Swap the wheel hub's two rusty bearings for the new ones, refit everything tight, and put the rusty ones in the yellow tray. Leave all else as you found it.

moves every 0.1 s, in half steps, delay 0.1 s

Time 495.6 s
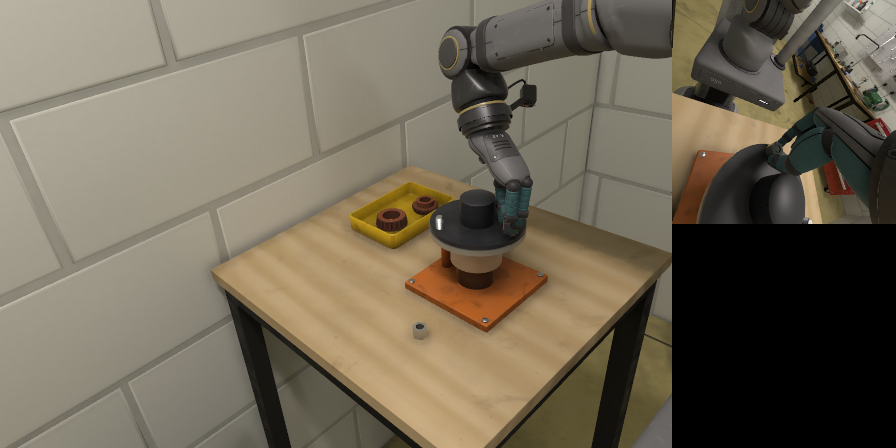C531 R544593401500600500495500400007t512526604i513554605m505537562e578527361

R502498503500640500500t502512496i502487496e575458462
R504498502500646500500t503513496i502488496m500500497
R504498502498648501500t504514495i502487495m500500497
R504498499498648501500t504515495i502487495
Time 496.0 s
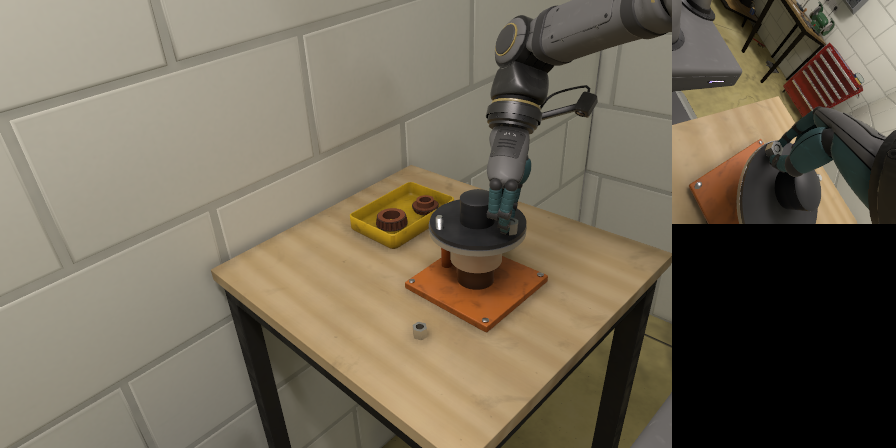C531 R543593401501600501432501427003t511528603i513551605m505537559e593520354

R504498499498646501500i503486495m500500497
R503498498500644500500t505515495
R503498498501636502500
R501496497502598503500t507514495m500500498
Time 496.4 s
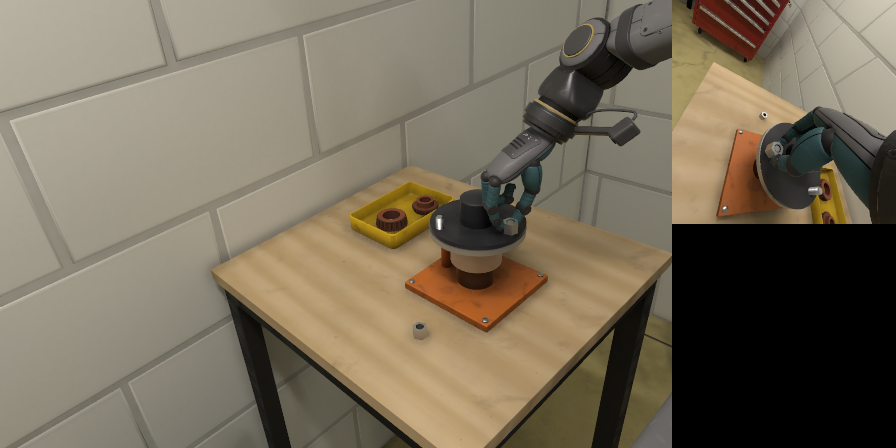C531 R544594402501600499400501502002t509529603i515551605m506537556e617518346

Rt506511497i501489496
R498498497501518502500t502503499i500496499m500501500
R498498497500498500500t500499500i500501500m500500501
R498498497500456500500t500499500i500502500
